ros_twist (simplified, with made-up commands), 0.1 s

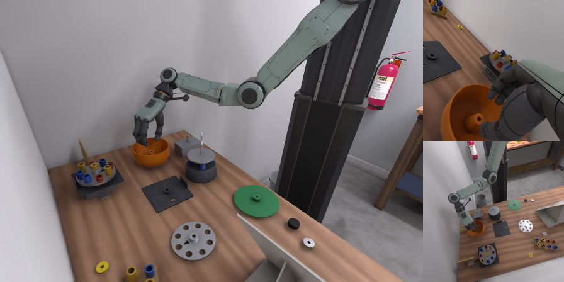R 359 -542 958, 12 0 -99, 99 -1 12, 44, tips 19 25 149, 30 88 150, 8 88 150, -13 48 79. Base. Camera 885 104 1401, -73 -49 -48, -57 82 3

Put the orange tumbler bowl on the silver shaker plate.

twist: {linear: {x: 0.000, y: -0.002, z: -0.052}, angular: {x: 0.00, y: 0.00, z: 0.00}}
gripper: {position: 0.044}
thumb: {thumb_x: 0.000, thumb_y: 0.000, thumb_z: 0.000}
index: {index_x: 0.000, index_y: 0.000, index_z: 0.000}
middle: {middle_x: 0.000, middle_y: 0.000, middle_z: 0.000}
ring: {ring_x: 0.000, ring_y: 0.000, ring_z: 0.000}
cmd_vel: {linear: {x: 0.000, y: 0.000}, angular: {z: 0.00}}
